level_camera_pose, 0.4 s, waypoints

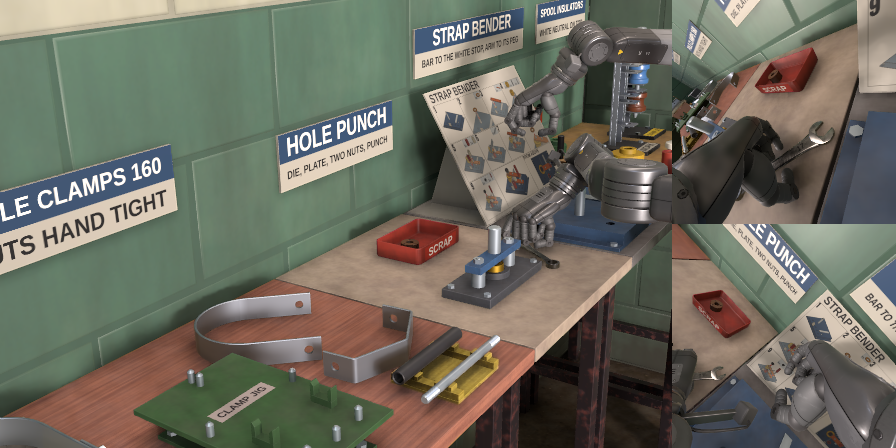R 396 412 1698, 0 100 0, -92 0 38, 13, tips 17 27 106, 17 67 108, 6 44 74, -9 40 66, -21 39 59. L 359 608 1551, -7 100 -2, 97 7 24, 18, tips 17 -23 106, 17 -68 108, 6 -44 72, -10 -41 62, -22 -39 56. Base. Camera 606, -1 33 95, 100 4 0
R599603675500600500408500538013t500500500i500500500m500500500r500500500l500500500 L590652638493600498597507524018t500500500i500500500m500500500r500500500l500500500 B500500500

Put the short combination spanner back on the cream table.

R599603675500600500408500538012m500500499r500500498 L590650638493600498597507524020t500501500m500500503r500500503l501500503
